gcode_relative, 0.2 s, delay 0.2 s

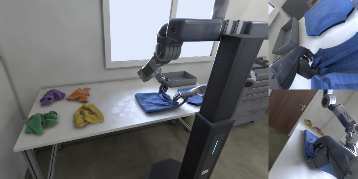R 295 -97 841, 11 48 -87, 19 85 49, 37, tips 15 21 124, 21 73 125, 4 72 125, -12 68 122, -28 71 109. L 513 -82 842, -2 12 -99, -22 97 12, 35, tips 15 -22 124, 21 -73 125, 4 -71 125, -13 -71 122, -28 -73 110. Base. Camera -542 622 1491, 83 -33 -46, -35 -94 4

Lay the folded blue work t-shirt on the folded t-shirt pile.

T1 G91 G1 X-0.7 Y-2.2 Z0.5 A0.0 B0.0 C0.0 S34.5
T1 M100 (index) -0.2 -1.4 -0.2
T2 G91 G1 X0.3 Y-2.7 Z0.2 A0.0 B0.0 C0.0 S35.3
